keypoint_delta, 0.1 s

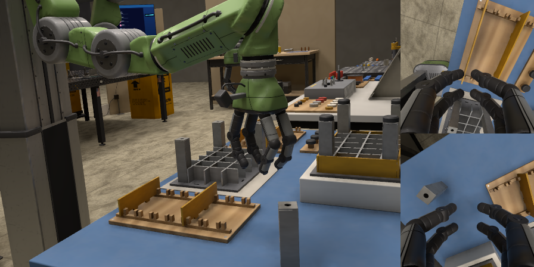R 92 217 739, -1 100 2, -61 -2 80, 32, tips 19 -24 146, 18 24 146, -18 24 146, -18 -24 146. L 125 189 1553, 0 100 0, 98 0 -21, 10, tips 19 13 147, 18 -13 146, -18 -12 146, -18 13 147. Base. Camera 385, -2 21 98, 100 7 0

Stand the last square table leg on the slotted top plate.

R518507446507499494498501499t500500499i500501499m500501500r500500500 L500500500505500499496500501t500499500i500500500m500501500r500500500 B500500500
